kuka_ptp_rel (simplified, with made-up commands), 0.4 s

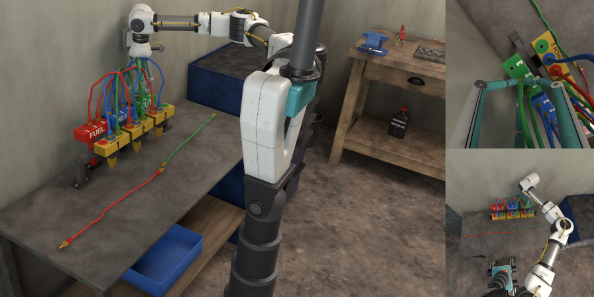R joints 87 43 -90 74 87 -85 -84, 693 -347 196, 4 1 -100, -42 91 -1, 8, tips 0 -10 198, 9 7 198, -9 5 198. Torso joints 436. Base. Camera -289 876 929, 38 -76 -53, -87 -49 8

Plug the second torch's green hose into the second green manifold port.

PTP_REL {A1 -0.56, A2 -0.14, A3 -0.05, A4 -0.29, A5 -0.23, A6 0.53, A7 -0.12}
GRIP(46.5)
SET_thumb({thumb_x 0.0, thumb_y 15.7, thumb_z -8.7})
SET_index({index_x -18.1, index_y -11.0, index_z -13.2})
SET_middle({middle_x 18.0, middle_y -9.9, middle_z -13.2})
